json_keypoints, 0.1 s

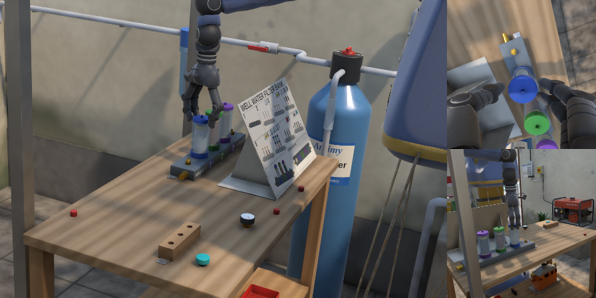R 797 -354 168, 0 0 -100, 92 -40 0, 64, tips 0 -44 177, 15 43 178, -15 42 178. Base. Camera -21 1427 798, 36 -87 -35, -91 -41 8
{"arm": {"points": [797.4, -353.9, 288.3, 758.7, -337.2, 168.4, 835.3, -370.4, 168.2], "thumb": [0.0, -43.7, 176.6], "index": [15.2, 42.5, 177.9], "middle": [-15.2, 42.0, 178.0]}, "base": [0.0, 0.0, 0.000]}

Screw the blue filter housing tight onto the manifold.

{"arm": {"points": [797.0, -353.4, 288.6, 755.4, -348.7, 168.4, 839.2, -360.4, 168.8], "thumb": [0.0, -44.1, 176.6], "index": [15.2, 43.3, 177.9], "middle": [-15.2, 42.3, 178.0]}}
